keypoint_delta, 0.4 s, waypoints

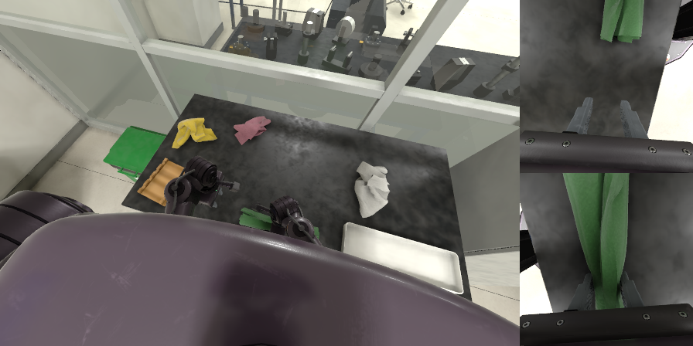R 68 745 166, 0 100 0, 28 0 96, 35. L -157 672 251, 0 100 0, -29 0 -96, 39. Base. Head 15 62. Camera 1558, 0 88 47, 100 0 0

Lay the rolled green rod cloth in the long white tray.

R499500499504500507500498497 L501500500499500501499500501 B499500500
